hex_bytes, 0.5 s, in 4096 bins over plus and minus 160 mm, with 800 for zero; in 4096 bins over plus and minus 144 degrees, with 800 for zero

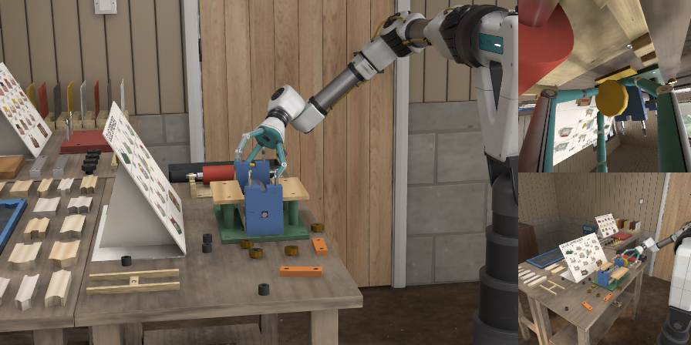R -44 532 2112, -37 53 -76, 55 -54 -64, 59, tips 0 -21 195, 42 15 199, -40 13 199. Base. Camera 588, -1 24 97, 100 2 0

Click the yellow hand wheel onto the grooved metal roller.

80684A83B800800800BF0800800800800800800800800800800800800
